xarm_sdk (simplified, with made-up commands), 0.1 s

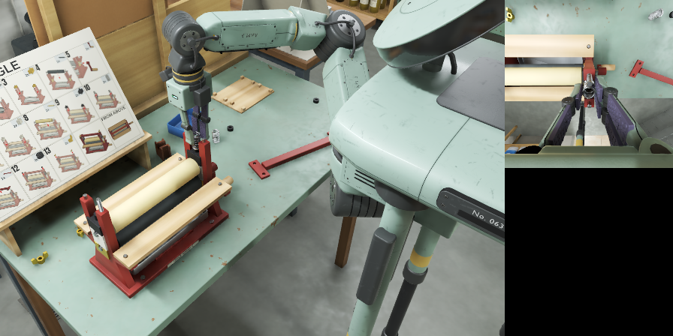R 610 80 247, -1 -1 -100, 0 -100 1, 21. Base. Camera -56 650 928, 48 -56 -67, -76 -65 0
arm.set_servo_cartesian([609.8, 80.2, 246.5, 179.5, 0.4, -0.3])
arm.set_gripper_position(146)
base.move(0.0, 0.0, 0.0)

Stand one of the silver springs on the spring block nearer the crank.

arm.set_servo_cartesian([609.3, 79.8, 237.7, 179.5, 0.4, -0.3])
arm.set_gripper_position(104)
